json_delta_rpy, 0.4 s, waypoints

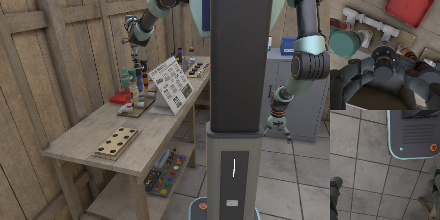R 119 -235 750, 0 0 -100, 0 100 0, 126, tips 0 -75 146, 12 74 147, -12 74 147. L 560 524 1091, 0 0 -100, 100 8 0, 31, tips 0 25 145, 12 -24 146, -12 -24 146. Base. Camera -932 138 1451, 89 14 -43, 11 -99 -8

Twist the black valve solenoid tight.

{"left": {"position": {"x": -1.6, "y": 0.3, "z": 0.5}, "rotation": {"roll": 0.0, "pitch": 0.0, "yaw": -0.3}, "thumb": {"thumb_x": 0.0, "thumb_y": -0.3, "thumb_z": -0.1}, "index": {"index_x": 0.0, "index_y": -0.3, "index_z": -0.1}, "middle": {"middle_x": 0.0, "middle_y": 0.0, "middle_z": -0.1}}, "base": {"forward": 0.2, "left": 0.0, "turn_left": 0.0}}
